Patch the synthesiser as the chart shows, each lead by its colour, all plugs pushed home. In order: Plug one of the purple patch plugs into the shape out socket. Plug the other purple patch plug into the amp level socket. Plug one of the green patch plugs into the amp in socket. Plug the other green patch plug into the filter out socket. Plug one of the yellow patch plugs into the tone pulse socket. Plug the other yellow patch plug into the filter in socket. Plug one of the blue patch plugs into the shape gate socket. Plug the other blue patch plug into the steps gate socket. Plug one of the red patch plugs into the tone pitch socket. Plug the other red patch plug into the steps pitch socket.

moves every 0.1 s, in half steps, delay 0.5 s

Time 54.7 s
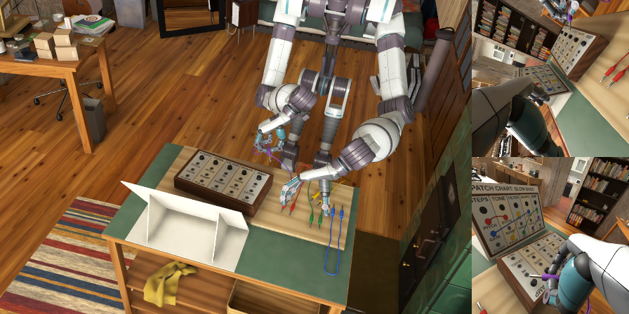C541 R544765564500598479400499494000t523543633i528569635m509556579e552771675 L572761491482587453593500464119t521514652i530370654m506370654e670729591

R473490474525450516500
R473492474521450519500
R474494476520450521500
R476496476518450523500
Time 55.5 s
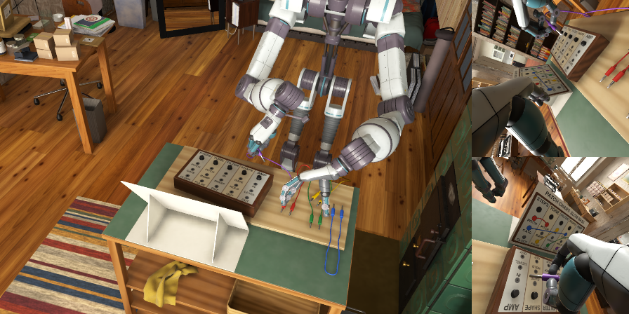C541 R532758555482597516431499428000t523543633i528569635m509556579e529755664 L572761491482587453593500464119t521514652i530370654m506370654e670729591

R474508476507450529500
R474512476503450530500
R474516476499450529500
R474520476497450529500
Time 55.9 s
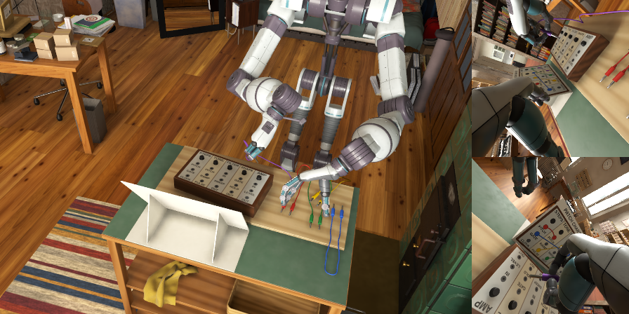C541 R526757550458589518461500408000t523543633i528569635m509556579e519748663 L572761491482587453593500464119t521514652i530370654m506370654e670729591

R472524476495448529500
R470532477492450528500
R470540479490452526500e445488556
R470550479489460520500
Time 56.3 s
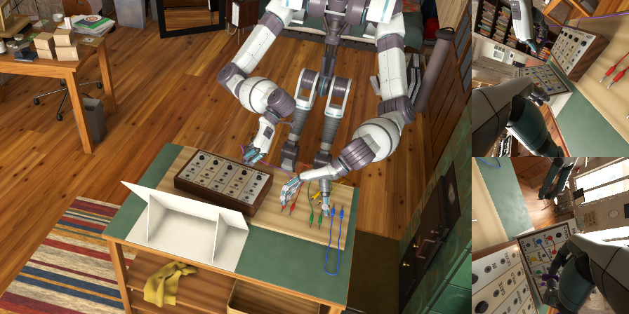C541 R519758544435576502497500400000t523543633i528569635m509556579e509744667 L572761491482587453593500464119t521514652i530370654m506370654e670730591

R472556480490468514500
R479552485493482507500
R487542492
R495524495
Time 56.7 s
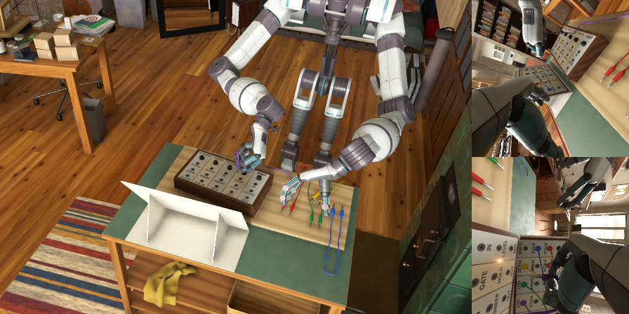C541 R513762538424560475532501405000t523543633i528569635m509556579e498741677 L572761491482587453593500464119t521514652i530370654m506370654e670730591

R500510498500498500500
hold
hold
hold
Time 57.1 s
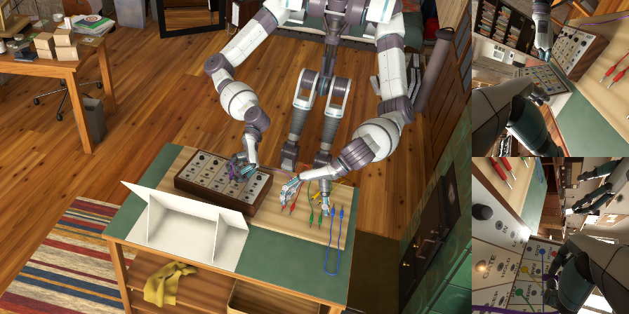C541 R507772534425551458549500413000t523543633i528569635m509556579e493741684 L572761491482587453593500464119t521514652i530370654m506370654e670730591

hold
R503506504497500492500
R503512508494500487500
R504522510493500485500
R505524505494500487500
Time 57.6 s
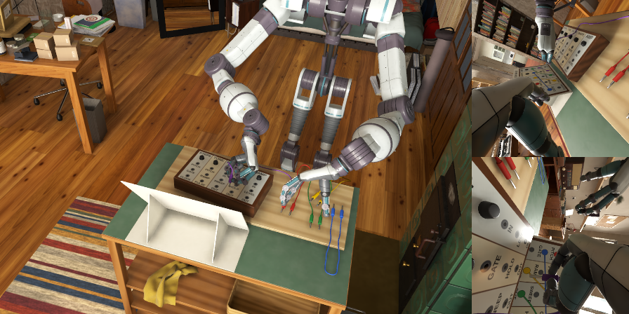C541 R507774533426551457550500413000t523543633i528569635m509556579e493742684 L572761491482587453593500464119t521514652i530370654m506370654e670730591

R505524503497500492500
R502520502
R500510498
hold
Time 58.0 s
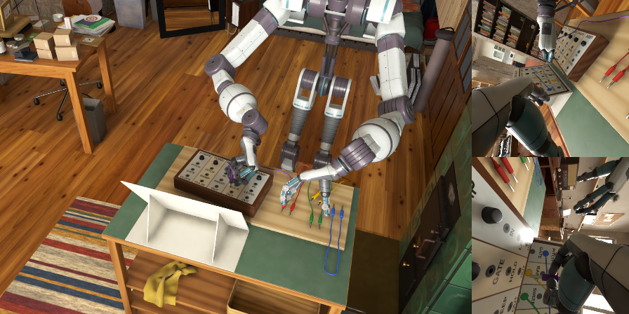C541 R508776534429555456549494413000t523543633i528569635m509556579e493743686 L572761491482587453593500464119t521514652i530370654m506370654e670730591

hold
hold
R500502502498500500500
R500502502496500501500
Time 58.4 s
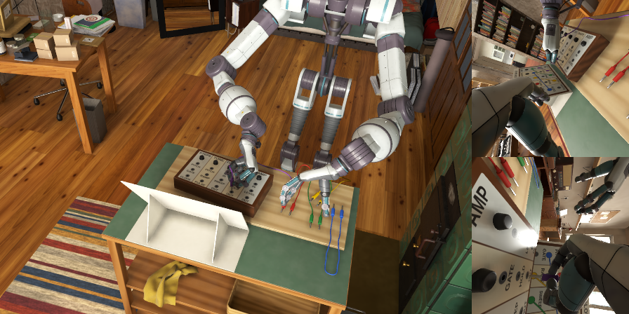C541 R509781535431557455549490413000t523543633i528569635m509556579e494746689 L572761491482587453593500464119t521514652i530370654m506370654e670730591

R500504500496500501500
R500504500
R500506500
R500506500
R500508500
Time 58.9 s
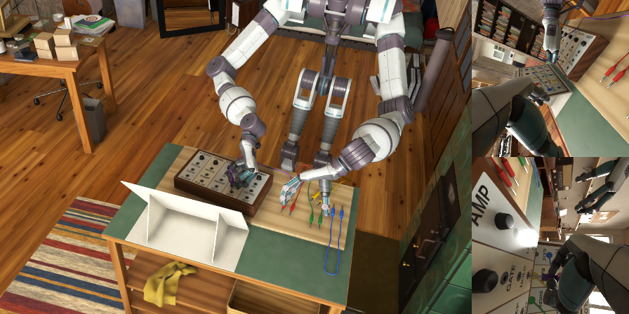C541 R509781535431557454549489413000t523543633i528569635m509556579e495747689 L572761491482587453593500464119t521514652i530370654m506370654e670730591

R500510500
R500508500
hold
hold
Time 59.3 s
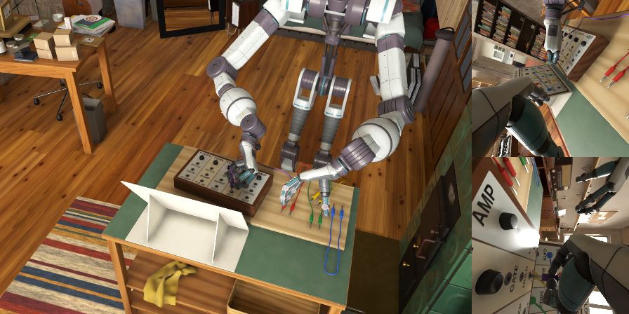C541 R508782535431556454549488414000t523543633i528569635m509556579e496748690 L572761491482587453593500464119t521514652i530370654m506370654e670730591

R500502500
R500508500
R500514500
R500516500
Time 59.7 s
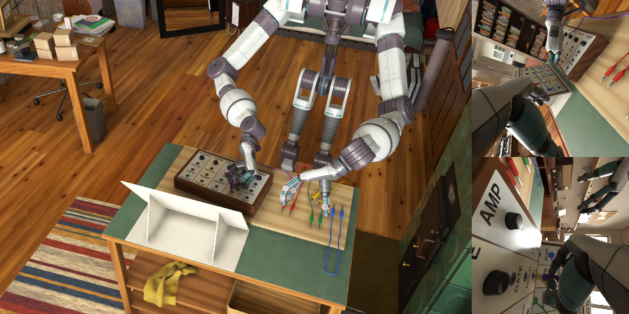C541 R508784535431556454549488414000t523543633i528569635m509556579e496749690 L572761491482587453593500464119t521514652i530370654m506370654e670730591

R500520500
R500524500
R498522500
R498526500
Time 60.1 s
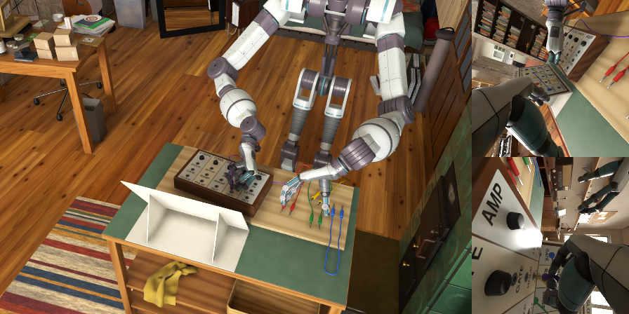C541 R508784535431556453549488414000t523543633i528569635m509556579e496749690 L572761491482587453593500464119t521514652i530370654m506370654e670730591

R498530500
R498532500
R498526498
R498520500
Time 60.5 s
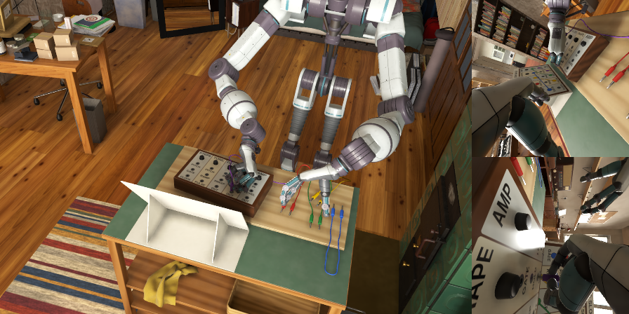C541 R509787535431556453549488414000t522543633i528569635m509556579e498750690 L572761491482587453593500464119t521514652i530370654m506370654e670730591

hold
hold
R498518498502500500500
hold
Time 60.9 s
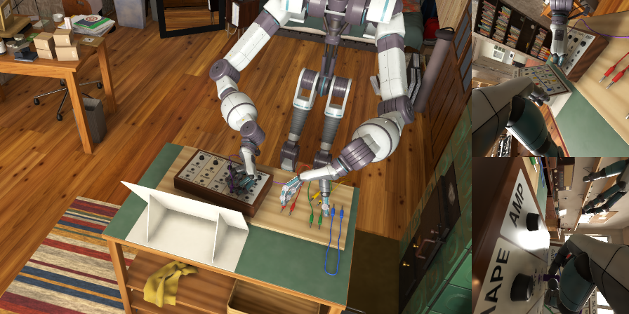C541 R509790535431556453549488414000t521543633i528569636m509556579e499752690 L572761491482587453593500464119t521514652i530370654m506370654e670730591

hold
R498510500t505516493i503484491
R498504500t502505498i501494497
R498502498t501500500i501500500
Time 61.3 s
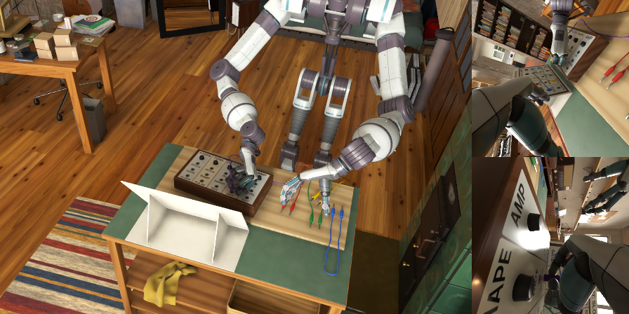C541 R509790535431556453549488414000t520543633i528569636m509556579e499752690 L572761491482587453593500464119t521514652i530370654m506370654e670730591

R500498500t500499500i500501500
R514478512t500499500
R530454523502500498500i500501500
R550434534512500486500t500497499i500503499
R564430540524498474500t502494500i499509499m500499506
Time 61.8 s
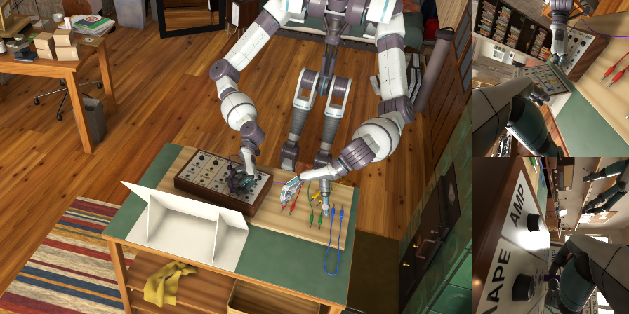C541 R509790535432556453549488414000t520543633i527569636m509556579e499752690 L572761491482587453593500464119t521514652i530370654m506370654e670730591

R569436539534496464500t503491501i498511500m500498509
R567450537541496457500t503489501i498512500m500498509
R560460530541496457500t502489501i498511500m500500507
R549468524534498462500t501489504i499510500m500501505
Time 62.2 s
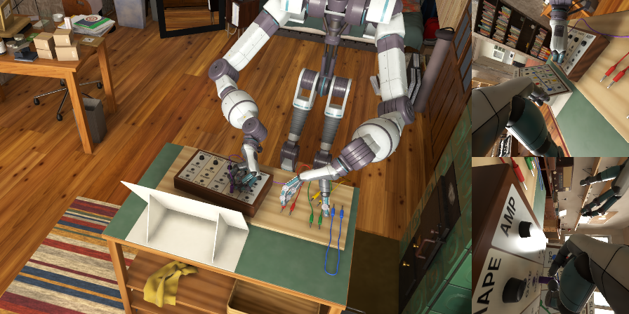C541 R512785537432557454549488414001t520541633i527571636m509556579e497751692 L572761491482587453593500464119t521514652i530370654m506370654e670730591

R531480515520498476500t498489510i498510506
Rt497493508m500500502
R502500502504500497500t498498503
Rt500501498
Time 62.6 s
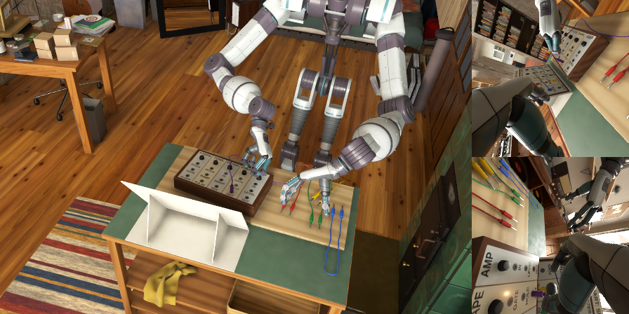C541 R526773546449579466549494413015t523532633i526582636m509554587e492742687 L572761491482587453593500464119t521514652i530370654m506370654e670730591

Rt500501498
Rt502501499
hold
R500504502
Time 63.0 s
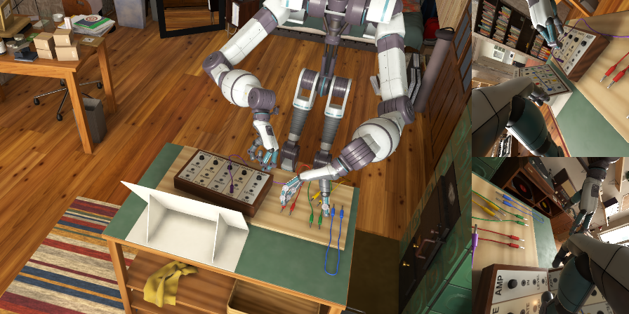C541 R534769549464591479550499413036t522519642i523596640m509554592e491738683 L572761491482587453593500464119t521514652i530370654m506370654e670730591

hold
hold
hold
R502478500t500501497i500498497e493486495 L521492503494504503500
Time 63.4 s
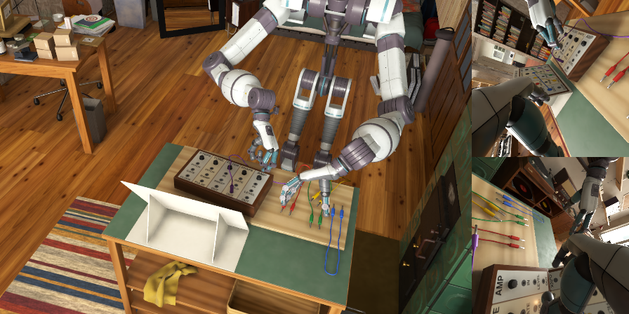C541 R534768549465591479550499413034t522520640i523596641m509554593e491738683 L572761491482587453593500464119t521514652i530370654m506370654e670730591

R507452503502502498500t501504493i501495494 L545480505489506504500
R518428511506512487500t501507494i502492495 L578466505477512510500
R534430521514524475500t501510496i502491497 L599460508470518515500
R541456526516534465500t500509499i501491499 L611460510465522518500
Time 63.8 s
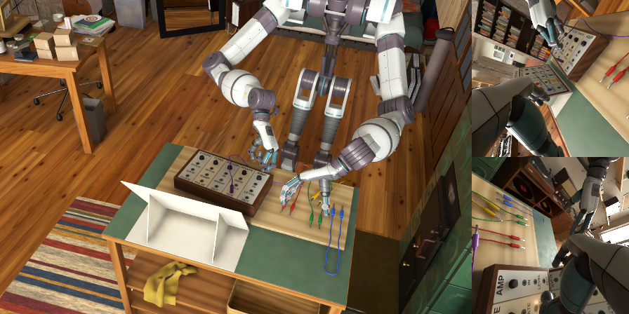C541 R534769550465591479550499413034t523520640i523596641m509554593e491738683 L572761491482587453593500464119t521514652i530370654m506370654e670730591

R545488527517540459500 L609460508465522518500
R543522529515542455500t500504500i500496500 L596474506468520517500
R543540529511542456500t501500500 L578484503474518516500
R543560529508542454500t501500500 L553500501482512511500
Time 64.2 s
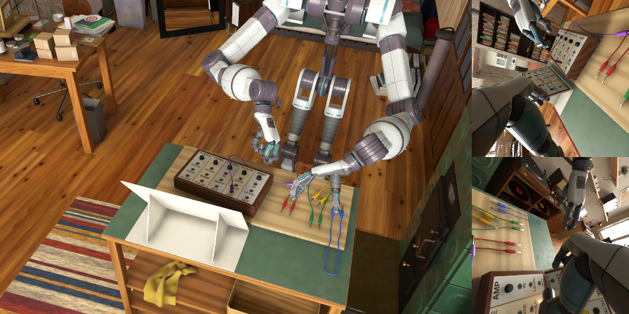C541 R537758551470594484544499410025t524526634i525589636m509554593e490735681 L582755491474579445591500458119t521514652i530370654m506370654e680733593

R545578527504540453500t500498500i500499500 L533508501489506508500
R543598527499538456500t500503498i501495498m500500498 L514510502
R543614525497536460500t500501500i500500499m500501500
R536620518495528468500t500502500i500502500m500500501e552574578
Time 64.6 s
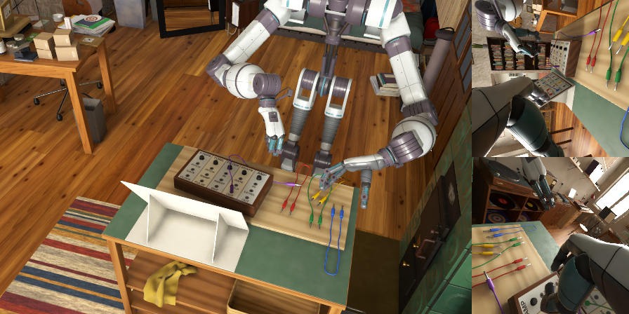C541 R547757558498600498516499401013t524534633i526582635m509554593e495740679 L604747492456560433583500445119t521514652i530370654m506370654e701740602

R529618513494520479500m500500501e546556567
R519602507496512489500i500501501
R513582504
R508560501
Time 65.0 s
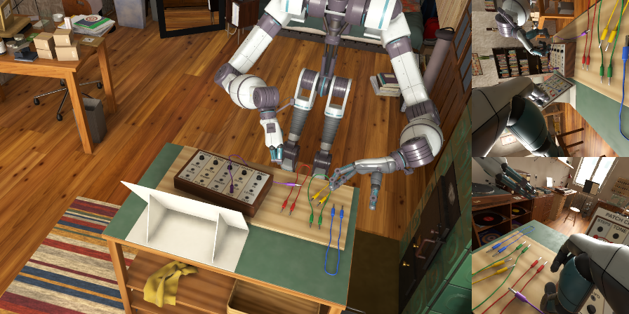C541 R559775563530595496487500401011t524535632i526578634m509554592e504757691 L609748492450553432581500441119t521514652i530370654m506370654e707743606

R504542501
R502520500
R500510500500502500500 L500500500
hold
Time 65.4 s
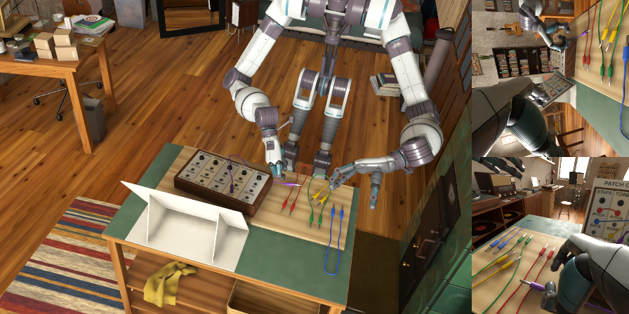C541 R565797565543590489474501403012t524536633i526581635m509554593e515770705 L609747492450553431581500441119t521514652i530370654m506370654e707743606

hold
R496502503
hold
hold
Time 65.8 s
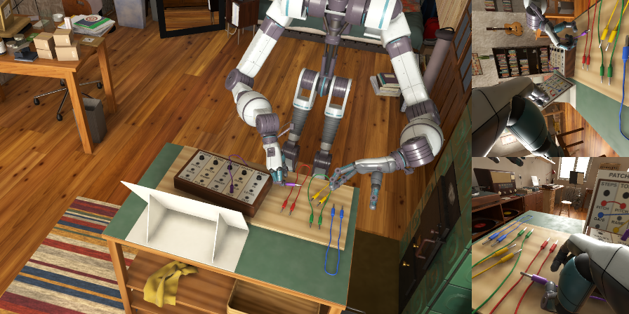C541 R566804565542590489474500403012t524536633i526581635m508554593e517772706 L610748492450553431581500441119t521514652i530370654m506370654e707743606

L498500500
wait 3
R498504500
R502506500
R506508499500504498500
R508508499
R508506499500504498500
R510506498500504498500 L500498498
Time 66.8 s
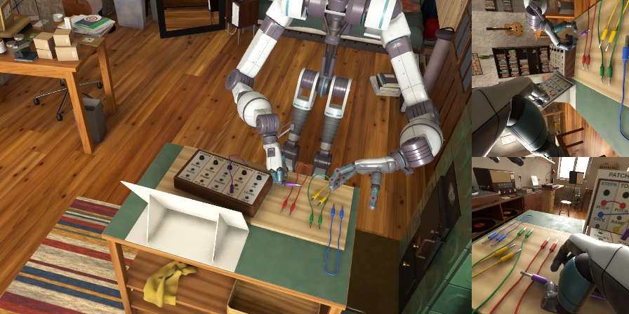C541 R566804565542590489474500403012t524536633i526581635m508554593e518772706 L609748492450553431581500441119t521514652i530370654m506370654e707743606

R510506498
R510506496500502498500
R510506496
R510508496500502500500
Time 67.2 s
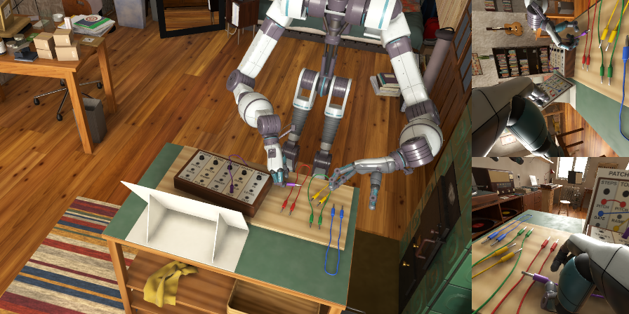C541 R567805565542590488473500404012t524536633i526581635m509554593e519773707 L609748492450553432581500441119t521514652i530370654m506370654e707743606

R508508499
R508508499
R506510499
R506510497
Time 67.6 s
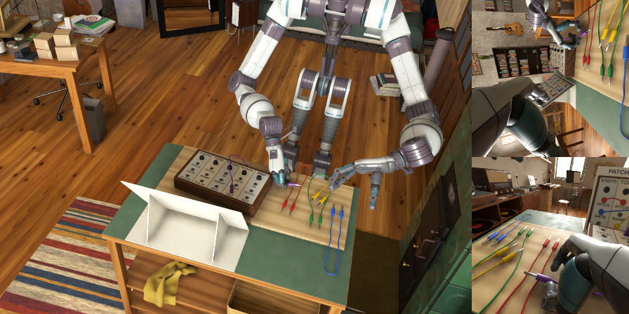C541 R569807565543590487471500404012t524536633i526581635m509554593e521774707 L609747492450553431581500441119t521514652i530370654m506370654e706743606

R504510499
R504510499
R502512500
R500500500 L500500500
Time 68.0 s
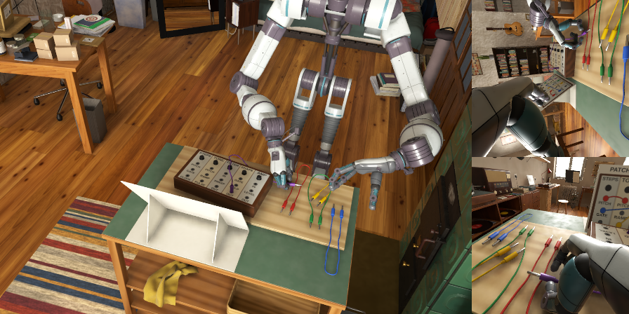C541 R571808564542590487470500405012t524536633i526581635m509554593e523775706 L609748492450553431581500441119t521514652i530370654m506370654e706743606

hold
hold
hold
hold
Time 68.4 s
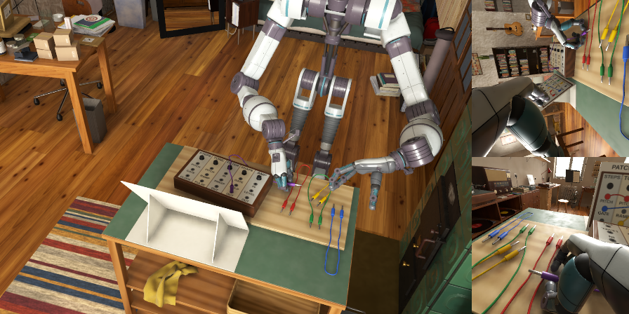C541 R572810564542590487470500405012t524535633i526581635m509554593e524775706 L609748492450553431581500441119t521514652i530370654m506370654e706743606

hold
Ri500499500
R502500500t499504500i500496500
Ri500495500
